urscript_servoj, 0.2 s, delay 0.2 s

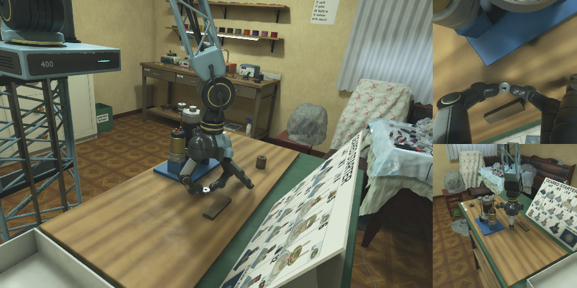R joints 13 54 18 110 -42 23 -13, 664 15 24, 1 0 -100, 64 77 0, 19, tips 0 -23 158, 30 125 157, 0 19 161, -30 124 157. Torso joints 629. Base. Camera 913 -564 426, -35 86 -38, 91 41 10
servoj([0.2331, 0.9338, 0.3211, 1.9258, -0.7325, 0.3947, -0.2185])
rq_move(224)
set_thumb([0.000, -0.023, 0.158])
set_index([0.030, 0.125, 0.157])
set_middle([0.000, 0.019, 0.161])
set_ring([-0.030, 0.124, 0.157])
set_torso([0.629])
set_base([0.000, 0.000, 0.0000])

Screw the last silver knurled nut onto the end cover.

rq_move(250)
set_thumb([0.000, -0.020, 0.156])
set_index([0.030, 0.113, 0.166])
set_middle([0.000, 0.013, 0.157])
set_ring([-0.030, 0.113, 0.166])
set_base([0.000, 0.000, 0.0002])
